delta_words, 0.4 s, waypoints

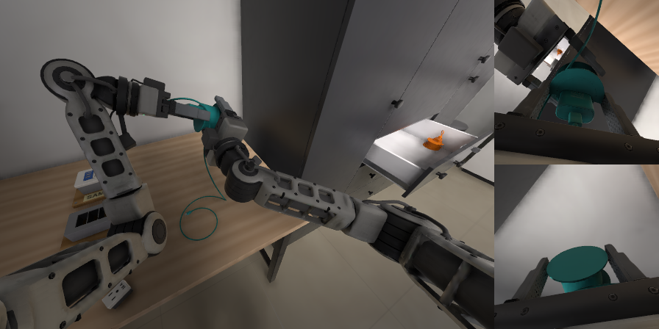R -86 202 401, -38 -13 91, -46 88 -7, 84. L -118 186 380, 80 45 40, -57 36 74, 78. Base. Head 6 42. Camera 625, 0 67 74, 100 0 0

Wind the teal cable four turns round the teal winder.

R right 0 tipright 1 L left 1 tipaway 0 close 10 B500500500 E500500
